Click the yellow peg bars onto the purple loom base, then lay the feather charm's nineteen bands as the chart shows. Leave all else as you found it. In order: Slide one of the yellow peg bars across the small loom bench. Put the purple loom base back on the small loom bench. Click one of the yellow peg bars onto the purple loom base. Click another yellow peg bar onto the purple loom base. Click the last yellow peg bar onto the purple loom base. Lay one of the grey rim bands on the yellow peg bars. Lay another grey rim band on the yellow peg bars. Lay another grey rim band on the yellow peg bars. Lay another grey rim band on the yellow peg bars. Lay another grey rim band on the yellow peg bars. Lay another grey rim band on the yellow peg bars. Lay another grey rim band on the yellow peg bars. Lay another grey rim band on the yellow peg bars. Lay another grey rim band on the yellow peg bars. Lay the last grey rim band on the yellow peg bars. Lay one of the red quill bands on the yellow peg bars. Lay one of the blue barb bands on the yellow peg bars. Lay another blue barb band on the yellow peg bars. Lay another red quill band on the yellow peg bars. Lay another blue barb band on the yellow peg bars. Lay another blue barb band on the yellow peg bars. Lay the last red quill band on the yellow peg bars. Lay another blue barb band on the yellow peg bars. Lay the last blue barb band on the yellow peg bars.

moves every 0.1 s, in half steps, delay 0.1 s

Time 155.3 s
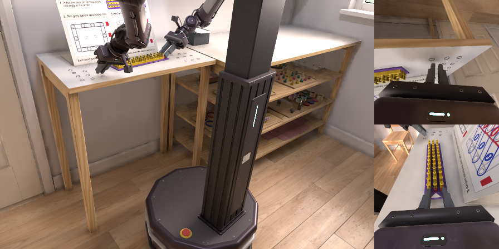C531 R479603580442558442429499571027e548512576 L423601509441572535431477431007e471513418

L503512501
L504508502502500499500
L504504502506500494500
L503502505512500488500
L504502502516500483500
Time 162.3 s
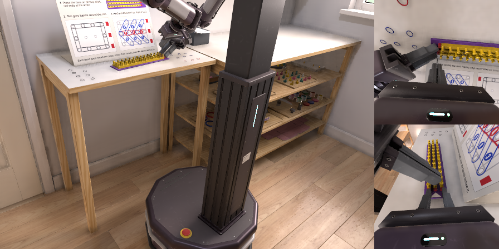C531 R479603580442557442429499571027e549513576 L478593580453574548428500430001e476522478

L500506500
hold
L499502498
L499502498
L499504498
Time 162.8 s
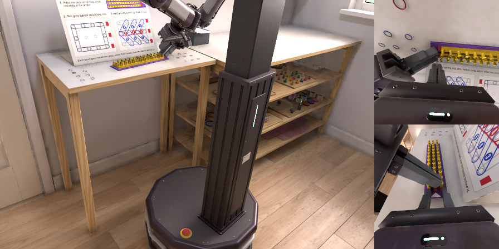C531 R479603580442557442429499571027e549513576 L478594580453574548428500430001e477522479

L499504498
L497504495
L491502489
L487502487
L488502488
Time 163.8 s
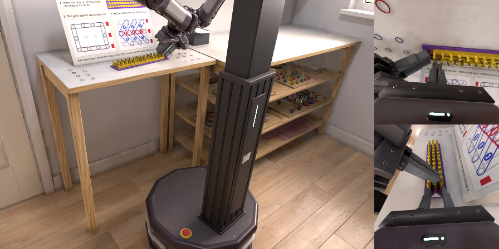C531 R479603580442557442429499571027e549513576 L474597577453574548428500430001e475523475

L499502498
L504500495
L505500492
hold
L493500500
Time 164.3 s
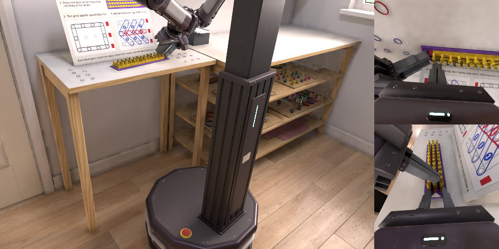C531 R479603580442557442429499571027e549513576 L475597576453574548428500430001e475523475

L484500505
L486502508
L496504512
L501498516
L503492520
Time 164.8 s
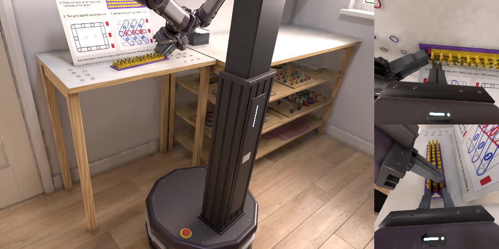C531 R479603580442557442429499571027e549513576 L473598579453574548428500430001e476522477

L503494517
L503496517
L499496517
L493498516
L490498518e493494516
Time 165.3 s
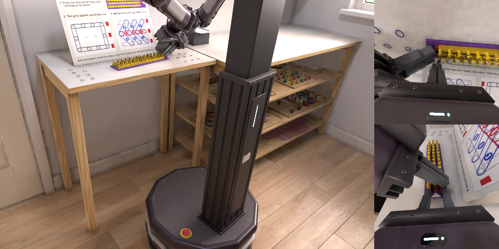C531 R479603580442557442429499571027e549513576 L473597583453575547428499430001e477521481

L489500516e487492517
L494502509e490494511
L495504503e493498504
L493508497e494500499
L492510495e496502498
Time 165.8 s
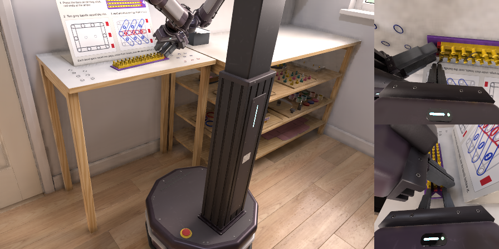C531 R480603580442557442429499571027e548512576 L472598585453575547428500430001e475520483

L490508495
L490504495
L489496493
L488492491
L485496491
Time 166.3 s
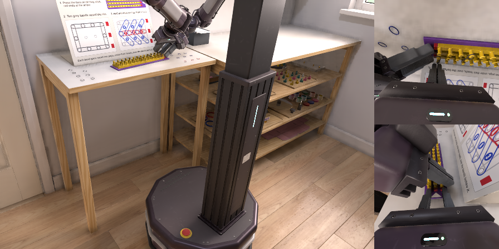C531 R480603580442557442429499571027e548513576 L470598583454575548428500430001e473521480

L484500489
L484500486
L486502490
L490508495
L493512500
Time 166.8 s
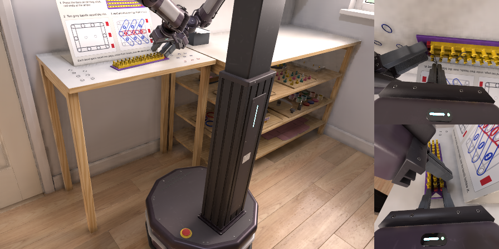C531 R480603580442557442429499571027e549513576 L468597581454575548428500431001e472521478

L501508506
L508502514
L511500517
L509500515
L505500509
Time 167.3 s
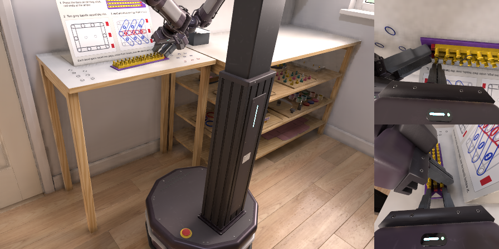C531 R480603580442557442429499571027e548513576 L471599584453575548428500430001e475520482

hold
hold
L493496497
L488494491
L484494486
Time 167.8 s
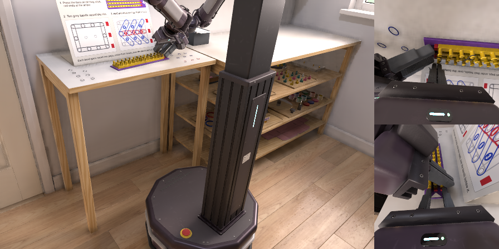C531 R479603580442557442429499571027e549513576 L470598584453575547428500430001e474521481

L483494484
L494494483
L503494482
L509494485
L512494488
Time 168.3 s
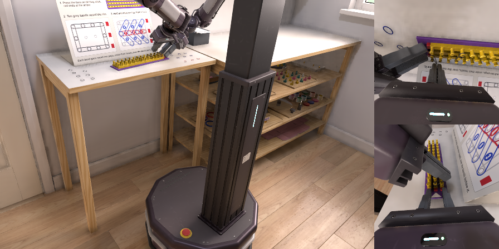C531 R479603580442557442429499571027e549513576 L470597580454575548428500430001e472522477

L512500493
L511504498
L509502506
L506502513
L505500516
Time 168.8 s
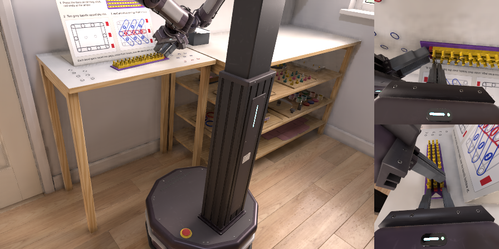C531 R479603580442557442429499571027e549513576 L472597580453574548428500430001e474522478

L505498516
L501496516
L493498516e496494517
L489500516
L489500516
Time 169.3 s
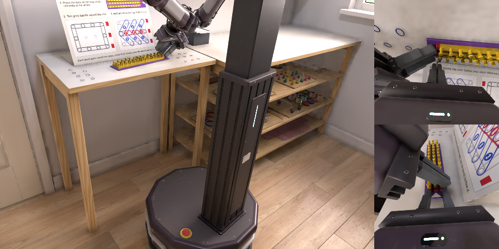C531 R479603580442557442429499571027e548512576 L472597584453574548428500430001e474520482

L492500510
hold
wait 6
L498500501
hold
L498502501
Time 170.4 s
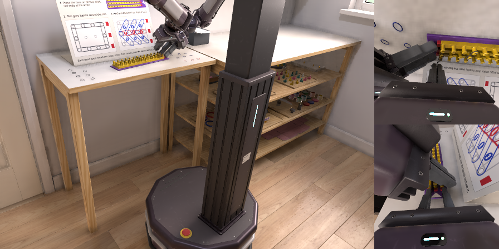C531 R479603580442557442429499571027e548512576 L471597585453575548428500430001e475520483

L497506499
L496508498
L494508494
L492506491
L492504491
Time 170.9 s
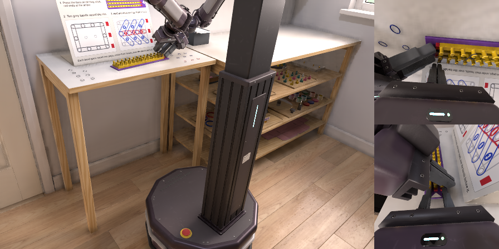C531 R479603580442557442429499571027e548512576 L471598584453575548428500430001e474520482

hold
hold
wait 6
L495502496
L494500494
L494496494
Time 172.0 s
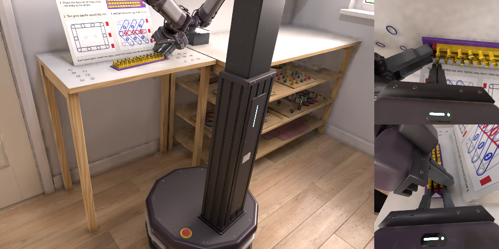C531 R479603580442557442429499571027e548512576 L470598583453574548428500430001e474521481

L494492494
L491494494
L490496492
L489498490
L489500490
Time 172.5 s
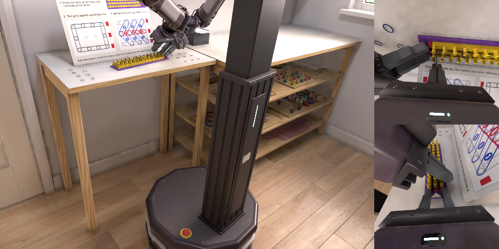C531 R479603580442557442429499571027e548512576 L468597581454575548428500430001e472521478

L491504496
L494510501
L503508508
L511502514
L513498518
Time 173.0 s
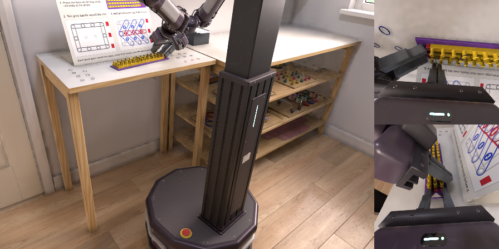C531 R479603580442557442429499571027e548512576 L469599582454575548428500430001e473521480

L512498516
L508498509
hold
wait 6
L501500502502500499507
hold
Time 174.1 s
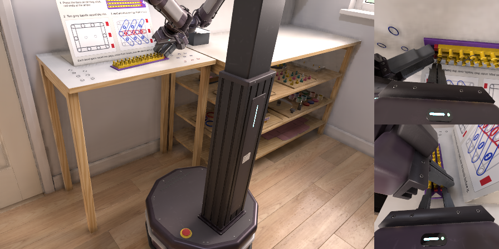C531 R479603580442557442429499571027e548512576 L471599584453575548428500430001e475520482

hold
hold
hold
L500496500
L500490500500500500507
L498480497
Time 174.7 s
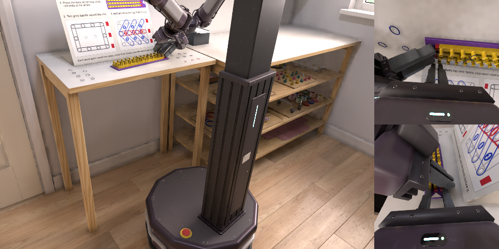C531 R479603580442557442429499571027e548512576 L471598585454574548428500430012e475520482

L493472493
L466478467498500504500
L435490437494500506500e442506444
L417500419494500506500e434502428
L411500416494500506500e439496425
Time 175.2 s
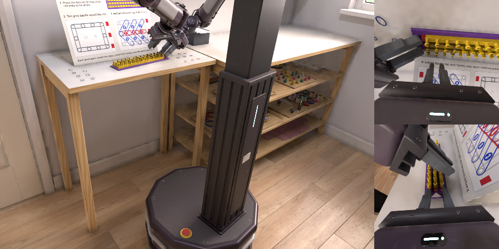C531 R480603580442557442429499571027e549513576 L462593576451574546428496430013e463521470

L411502416494500506500e447492425
L412502418494500506500e452486426
L414502417493500507500e455482427
L412500418494498509500e459478429
L412502418495498508500e464474430
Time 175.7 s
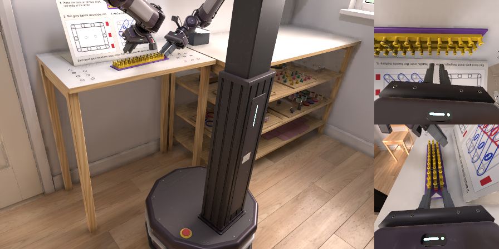C531 R479603580442557442429499571027e549513575 L437594553447574542429488431013e450517449

L414502417494500506500e467468431
L411500416493500507500e469464435
L412502418493500507500e471464442
L417504422494500506500e476464449
L425508429496500505500e481468458
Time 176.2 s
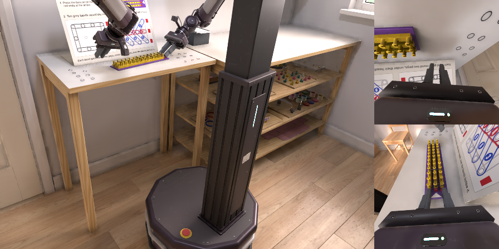C531 R479603580442558442429499571027e549513576 L412594530442573537430479432013e441507432

L449518452495500503500
L473530472
L492528491
L499522498
hold
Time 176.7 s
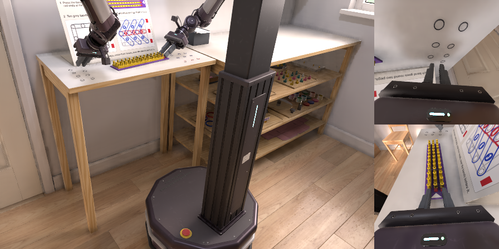C531 R479603580442558442429499571027e549513576 L402600520441572535430477432013e441506430

hold
L503500501
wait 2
L501500502
L501500502501500502496
hold
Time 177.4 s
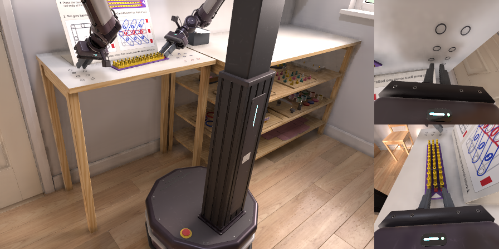C531 R479603580442558442429499571027e549513576 L402601520441572536431476432013e441507431

hold
hold
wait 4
L502498503
hold
L504498502
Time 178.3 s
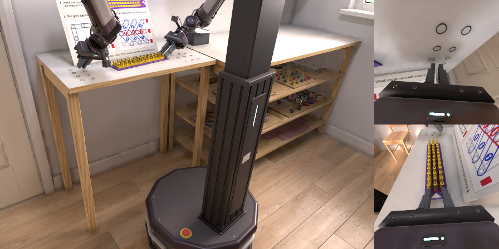C531 R479603580442558442429499571027e549513576 L402601521440572536431476432008e442507431

hold
hold
L501506502
L501512502499498498500
L501512502
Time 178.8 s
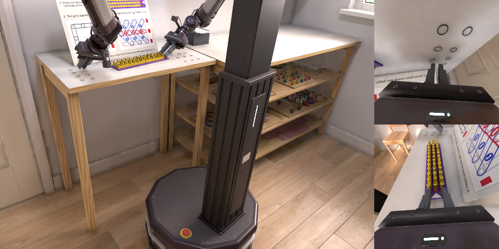C531 R479603580442558442429499571027e549513576 L403602521441572535431477432008e442508432

L500508500500500500500
L504504502504500495500
L506502506512500488500
L504502502517500485500
L500504500517500482500
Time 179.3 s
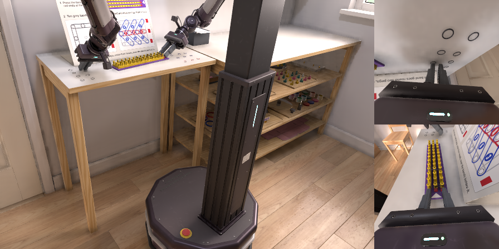C531 R479603580442557442429499571027e549513576 L403604521446574541430487430008e442507430

L500504500516500483500
L500502500512500488500
L500502500506500494500
hold
hold
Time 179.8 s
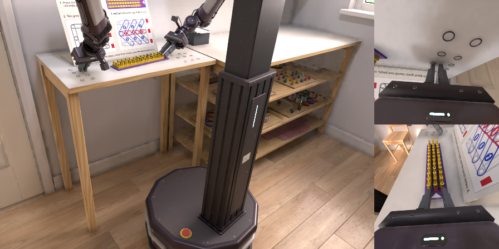C531 R479603580442558442429499571027e549513576 L403604521453574547429500429008e442506427

L502502499500500500497
hold
hold
hold
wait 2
L501486502
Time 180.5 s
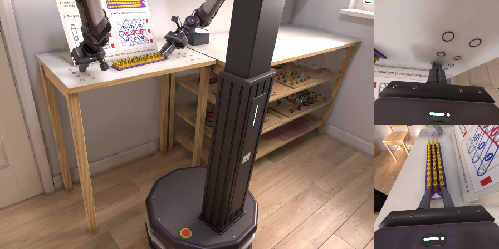C531 R479603580442558442429499571027e549513576 L403604521453574548429500429002e442506427

L505470504e486484490
L517450516
L534440528
L553450545
L571470557
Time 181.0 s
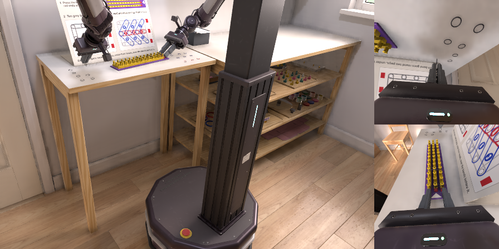C531 R479603580442558442429499571027e549513576 L408593525453574547429500429002e440503425

L580486566500502500500
L583494569e521538548
L584496568e521538557
L583498566e526538561
L583498566e531536565
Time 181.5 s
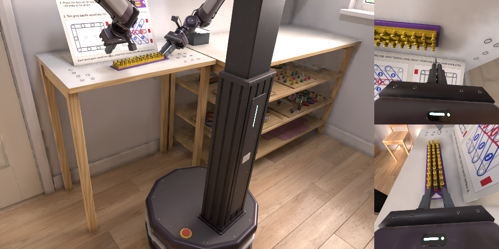C531 R479603580442557442429499571027e549513576 L430590543453574548429500430002e447513438

L584498568e532534572
L583498566e535530575
L583498566e537524576
L583498566e542520580
L583498566e545514580
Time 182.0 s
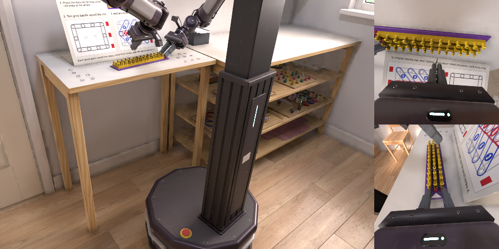C531 R479603580442557442429499571027e549513576 L453590561453574548429500430002e457521458

L583498566
L579498564
L571502555
L555502544
L533504527
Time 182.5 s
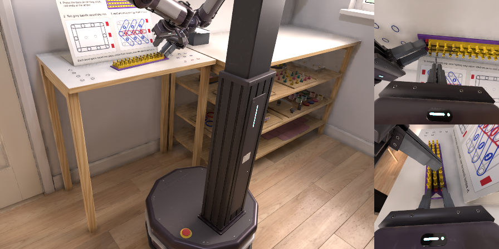C531 R479603580442557442429499571027e548513576 L475590578453574548429500430002e471521477

L516504511
L507504503
hold
hold
hold
